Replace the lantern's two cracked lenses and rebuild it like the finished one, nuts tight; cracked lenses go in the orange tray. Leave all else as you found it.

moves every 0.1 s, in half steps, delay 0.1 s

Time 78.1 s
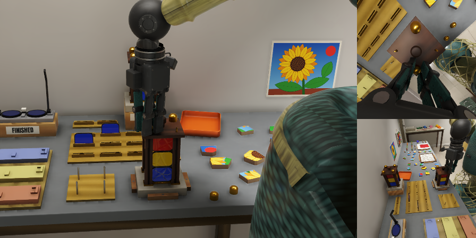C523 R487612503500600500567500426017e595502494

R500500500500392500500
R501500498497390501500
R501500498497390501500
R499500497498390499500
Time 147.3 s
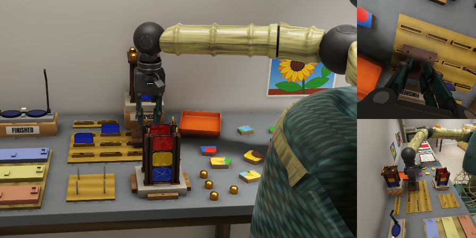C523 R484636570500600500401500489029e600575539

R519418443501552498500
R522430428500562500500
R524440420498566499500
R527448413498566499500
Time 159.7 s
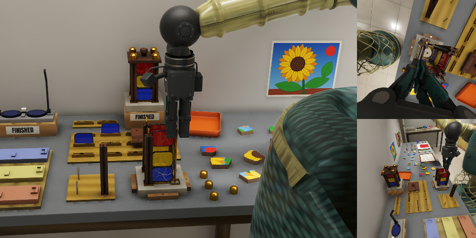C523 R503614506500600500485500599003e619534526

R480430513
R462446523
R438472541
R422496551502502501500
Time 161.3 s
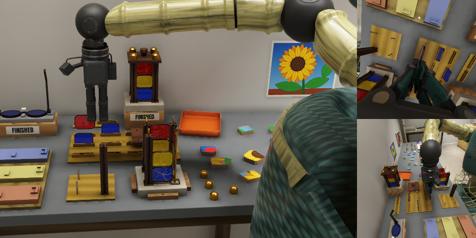C523 R452625541501600499486501599003e570556523

R494570504
R498546499
R500522500
hold
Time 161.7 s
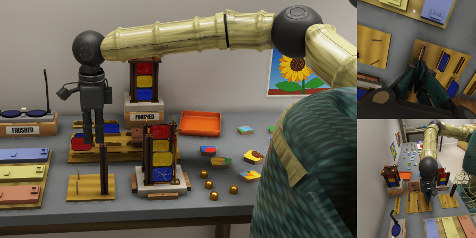C523 R450640542500600500486500599003e567564524

R500500500
hold
hold
hold
R501500503
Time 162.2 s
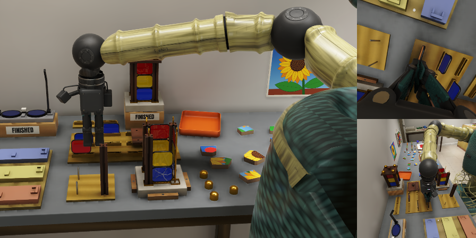C523 R450641542500600500486500599003e567565524

R504502506
R505502509
R502504505
R500508500
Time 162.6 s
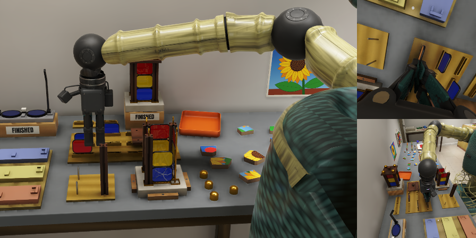C523 R450641543500600500486500599003e568565525

R501510498
R500508500
R500508500
R500508500
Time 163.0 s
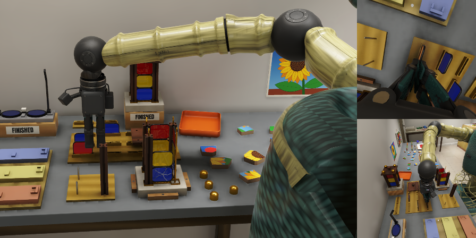C523 R451643544500600500486500599003e567566525

hold
hold
R501500498500500500510
R499500497500500500508
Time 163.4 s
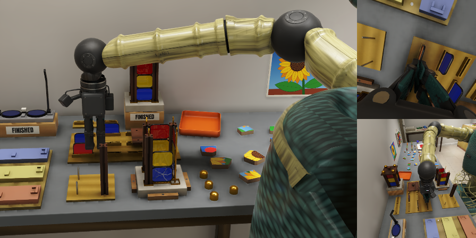C523 R451644544500600500486500599003e567566525

hold
R500500500
R500494500
R500470500
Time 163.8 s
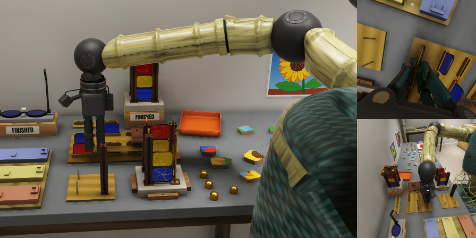C523 R450644543500600500486500599016e567566525

R503442499500506500500
R512418493500520500500
R523406485500536500500
R540408473500552500500
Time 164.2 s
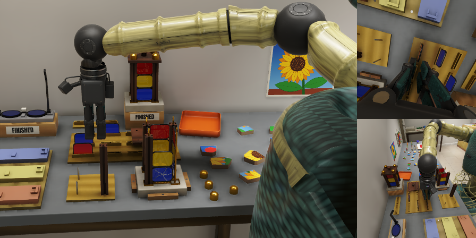C523 R452633543500600500493500600014e569560524

R553418464500564500503
R567430455498568499500
R574442449498568499500
R578452447498568499500e572416480
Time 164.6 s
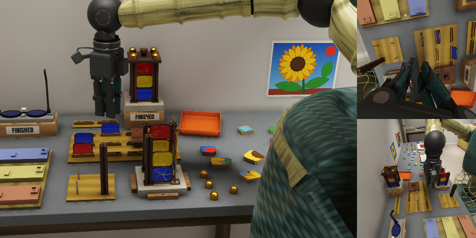C523 R462615535499600500536500593017e581543522

R581460444498568499500
R585466441498570499500
R586470442498568499500
R586474442498568499500
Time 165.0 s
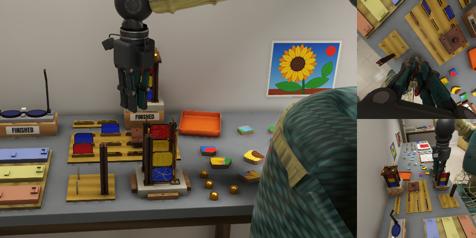C523 R479606523499600501578500563017e598525517

R585480441496566498500
R578492445497552496500
R567510455499534497500
R541536471498518499500
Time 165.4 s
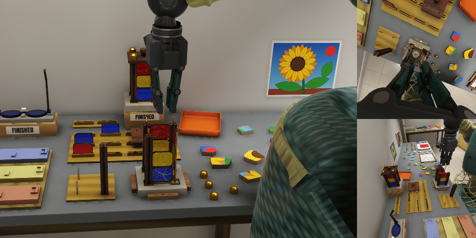C523 R497602510499600501598500522017e613511508

R517552488
R504554497
R501542498
R501520498
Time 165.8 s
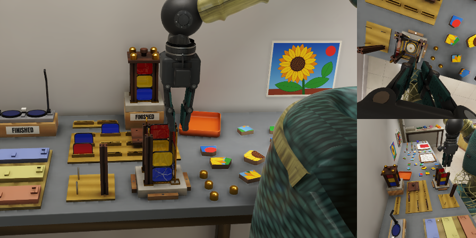C523 R503611506500600500599500514017e615510508

R500504500
hold
hold
R498510499
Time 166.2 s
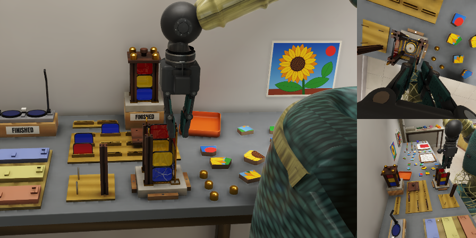C523 R503614506500600500599500514017e614511509

R497522496
R499524497500498500500
R498518499
R500510500
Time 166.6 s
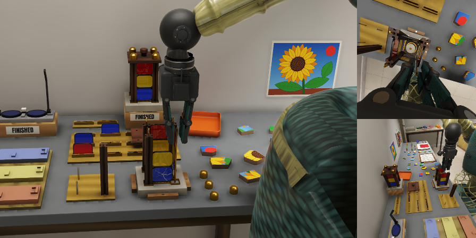C523 R503618506500600500599500515017e613512510

hold
hold
R501500498500500500483
hold
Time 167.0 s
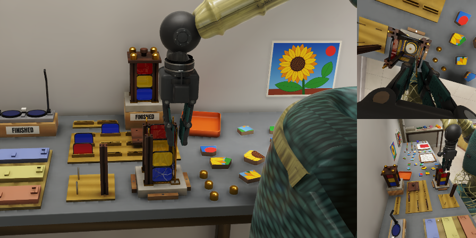C523 R503618506500600500599500515017e613513510

hold
hold
hold
hold
R498478499
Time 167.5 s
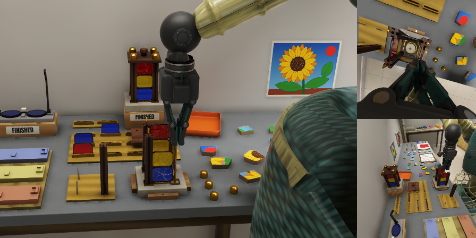C523 R503618506500600500599500515003e613513510

R499454497
R501432498
R496420503
R485428517500492500500
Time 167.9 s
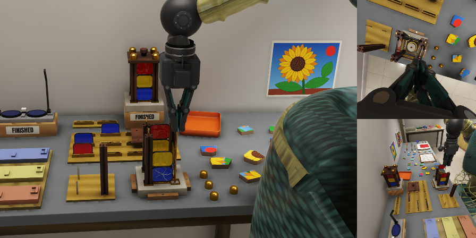C523 R503607506499600500599501515003e615510508

R468450533501480498500
R450480556501460498500
R436504571500440500500
R430522579500430500500
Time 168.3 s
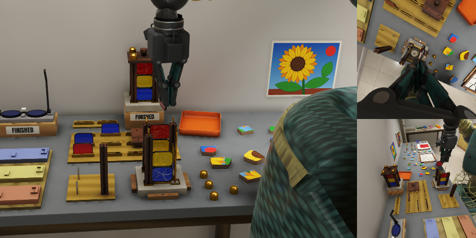C523 R495598514500600500593500537003e613512509

R431534577502428501500
R432542574501428503500
R437550569501428503500
R443562566502428501500
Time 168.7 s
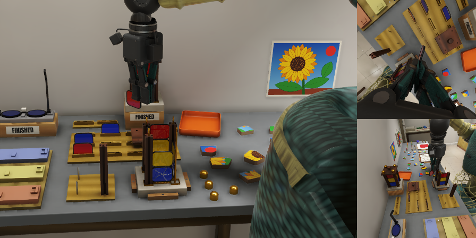C523 R481605531500600499562501579003e600529520

R448572559502426501500
R456584548502426501500
R466594537501430503500
R478596522503444504500
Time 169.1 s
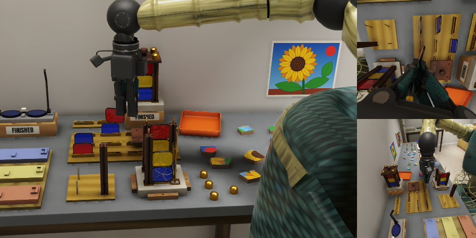C523 R471622543501600499512501599003e589548527

R488592512502460501500
R494570504502478501500
R497546501
R502520501
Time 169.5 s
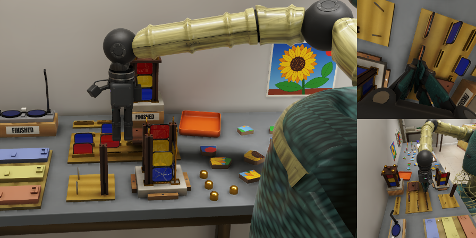C523 R468639546500600500487500599003e585561531

R501508498
hold
hold
hold
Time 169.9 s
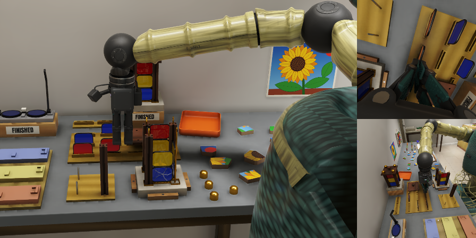C523 R468641546500600500487500599003e585562532

hold
R503502499500498500500
R503506499
R500508500
R500508500
R500508500
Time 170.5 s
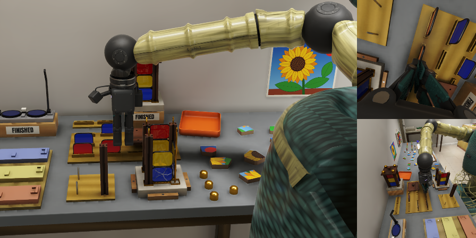C523 R468642546500600500486500599003e586563532

R500508500
R500508500
hold
hold
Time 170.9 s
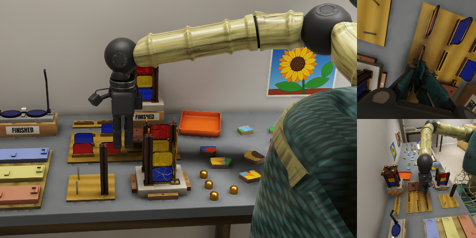C523 R468644546500600500486500599003e585564532

R500502500500500500510
R500502500500500500508
hold
hold
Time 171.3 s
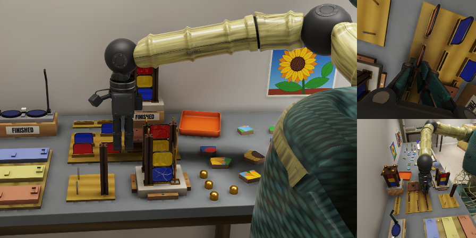C523 R468644546500600500486500599016e585564532

R501494498
R500472500
R501444498
R506416492
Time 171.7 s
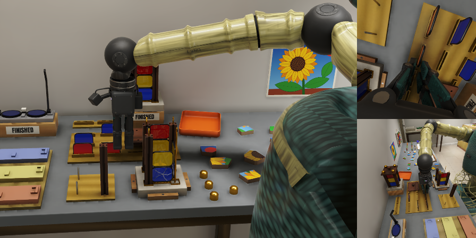C523 R468642546500600500486500599014e586563532

R512400484500500500503
R524400474500500500503
R533408460
R545420449
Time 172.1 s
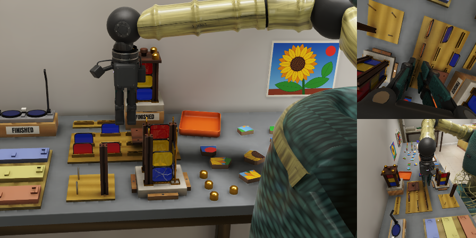C523 R471622543499600500486500599017e590552529

R554432435
R562446428
R567458424
R569470423
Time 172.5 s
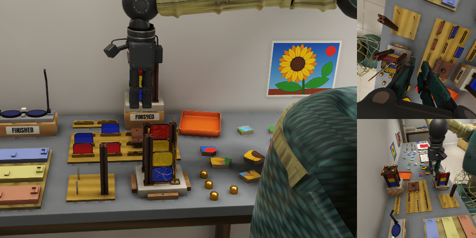C523 R482606529499600501486499599017e603540527

R570476421
R568488422496498498500
R561504430
R540534455
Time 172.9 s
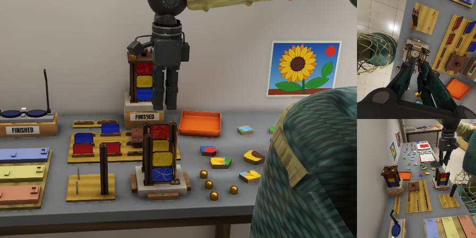C523 R497601512499600501485499599017e616533525

R518560478
R504578493
R501582498
R501568498
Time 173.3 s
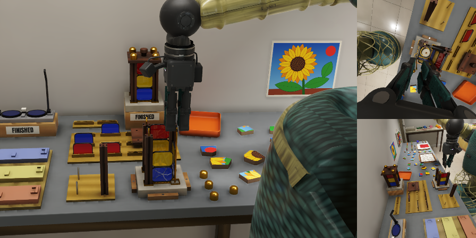C523 R502612506500600500485500599017e619535527

R503546499
R501522498
R500506500
hold
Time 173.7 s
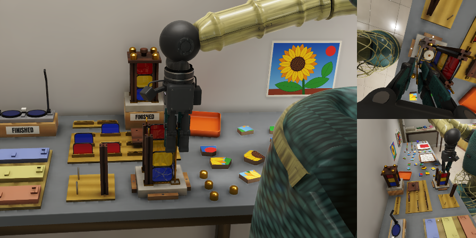C523 R503623506500600500485500599017e618540529

hold
R500512500
R501522503
R501524503
R500520500
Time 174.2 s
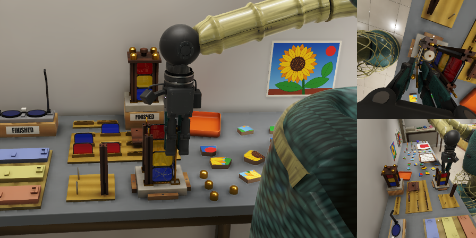C523 R503626506500600500485500599017e617541530

hold
R500504500
R500500500501500498483
hold
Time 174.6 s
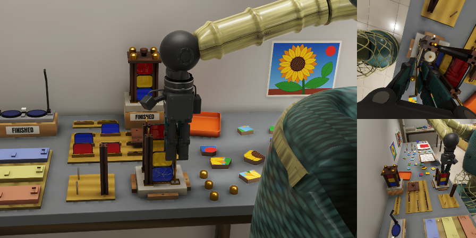C523 R503628506500600500485500599017e617542530

hold
hold
hold
hold
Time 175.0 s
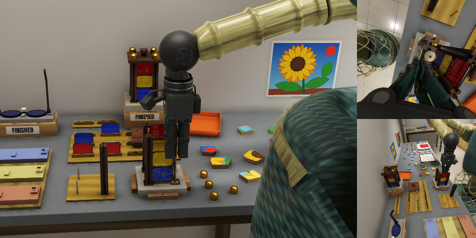C523 R503628506500600500485500599003e616542530

R500476500
R502450501
R502428501
R500416500
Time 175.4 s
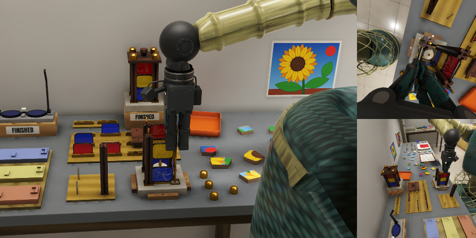C523 R503621506500600500485500599003e618539529

R500410500
R498412504
R488430525500502500500
R477454551
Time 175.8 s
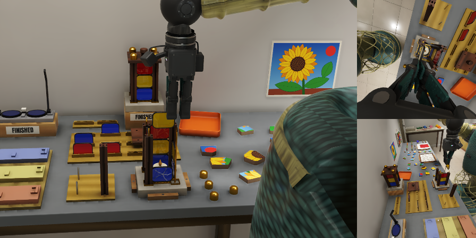C523 R503602507500600500485500599003e621532525

R466490577
R461518592
R459536596
R459546591
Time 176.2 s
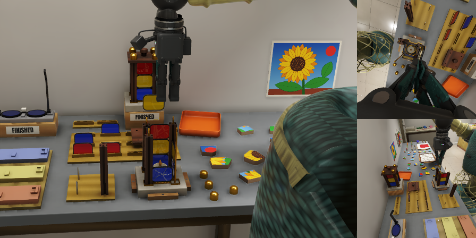C523 R496601524501600499486501599003e616534526

R465560585
R467574575
R474588563
R479598548
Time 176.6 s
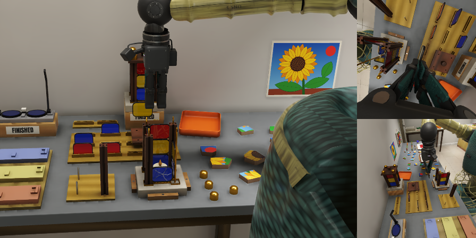C523 R489615542501600499486501599003e608544530

R487602531
R494600517
R496578507
R499550502
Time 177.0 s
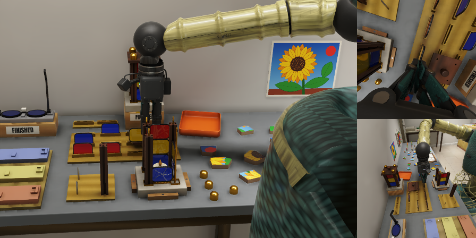C523 R486636548501600499486501599003e603556534

R501524498
R501510498
hold
hold
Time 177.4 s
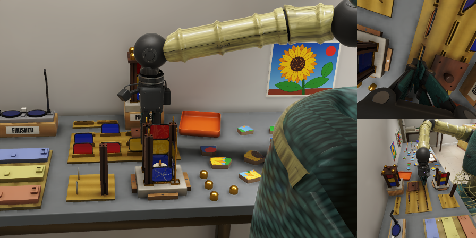C523 R486641548500600500486500599003e603559535

hold
R500500500500502500500
R500502500
R500504500
R498506499
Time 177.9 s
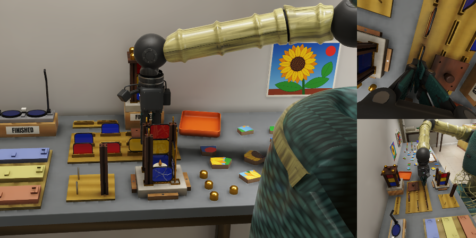C523 R486641549500600500487500599003e603559535

R498508499
R500508500
R500508500
R500508500
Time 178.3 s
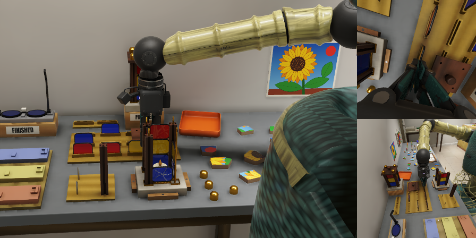C523 R486643549500600500487500599003e602560535

hold
hold
R500500500500500500510
R500500500500500500508
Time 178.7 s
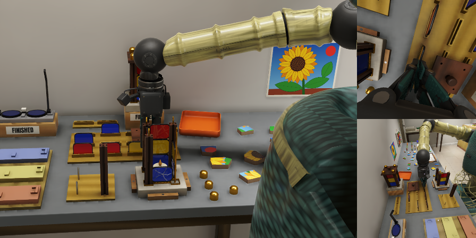C523 R486644549500600500487500599003e602560536

hold
R501500498
R501496498
R500474500
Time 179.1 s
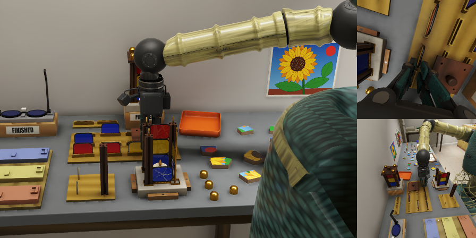C523 R486644548500600500487500599014e602561536

R500446500500504500500
R501420494500522500503
R505404485500544500500
R511400474500562500500
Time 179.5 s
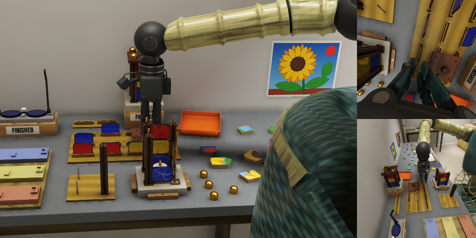C523 R486631548500600500498500600017e603555534

R517404461500574500500
R522414446500578500500
R527424435498578499500
R532436422498578499500
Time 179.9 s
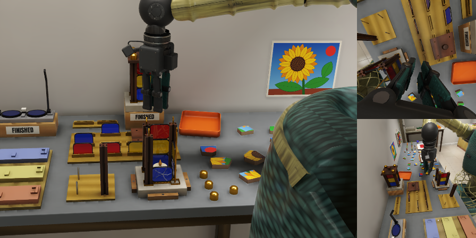C523 R490611538499600500551500586017e608538527

R535450415498578499500
R537462411498578499500
R537472411498576499500
R534490417499564497500
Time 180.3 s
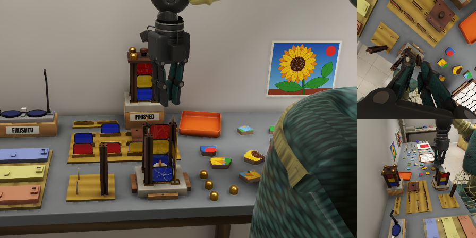C523 R498600519499600500590500544017e614520516

R530512430499546497500
R518546455498526499500
R507572481497512501500
R502584496
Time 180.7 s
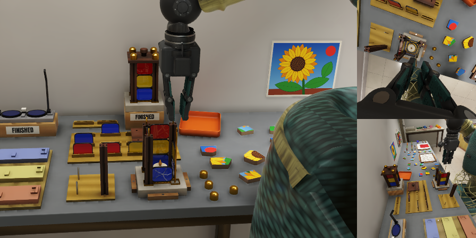C523 R503606506500600500599500515017e617510508

R500580500
R501564498
R501544498
R500522500
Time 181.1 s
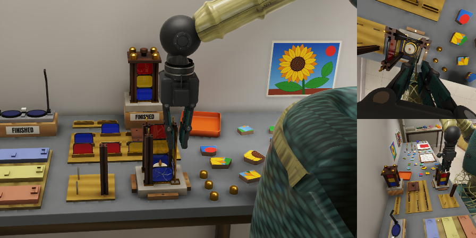C523 R503622506500600500599500514017e613515512

hold
hold
hold
R499510497
R499522497500498500500
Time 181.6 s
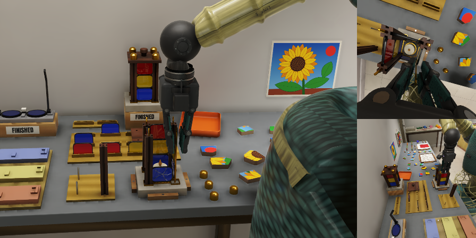C523 R503623506500600500599500514017e612516512

R499524497
R500518500
R500510500
hold
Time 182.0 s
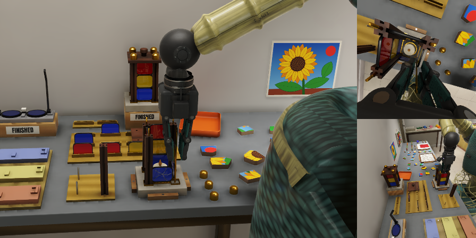C523 R503628506500600500599500515017e610517513

hold
R501498498500500500483
hold
R500500500
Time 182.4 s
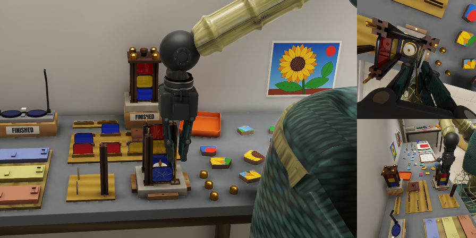C523 R503628506500600500599500515017e610517513

hold
hold
hold
R499476497
R499450497
